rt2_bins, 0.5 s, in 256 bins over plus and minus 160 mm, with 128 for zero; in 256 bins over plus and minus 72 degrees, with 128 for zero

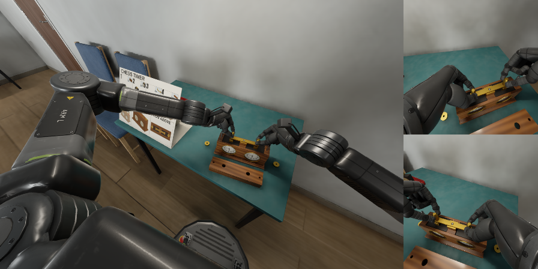R 487 -40 914, 1 55 -84, 100 0 0, 0, tips 16 36 124, 16 58 126, 7 45 63, -10 42 56, -22 42 50. L 487 69 915, 0 -55 -84, -100 0 0, 2, tips 16 -34 124, 16 -57 126, 7 -45 63, -10 -43 56, -22 -42 51. Base. Camera 99 32 1347, 59 27 -76, 39 -92 -3

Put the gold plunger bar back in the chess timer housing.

0 128 128 137 128 128 128 255 128 128 128 128 128 128 128 128 128 128 128 128 128 128 128 129 127 136 128 128 128 255 128 128 128 128 128 128 128 128 128 128 128 128 128 128 128 128 128 128
